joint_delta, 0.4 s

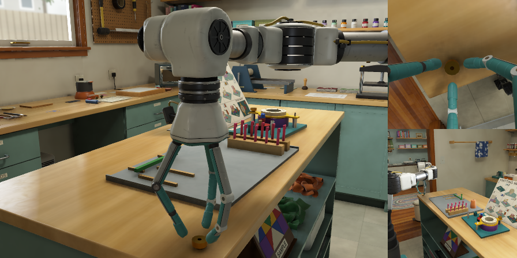R joints 96 -20 -87 53 -91 92 43, 471 313 32, 0 0 -100, -87 -50 0, 38, tips 0 -25 199, 22 13 199, -22 13 199. Torso joints 279. Camera 278 780 311, 39 -89 -23, -92 -40 -1

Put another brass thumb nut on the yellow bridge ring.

R485501489502493487500501t500501500i500500500m500500500
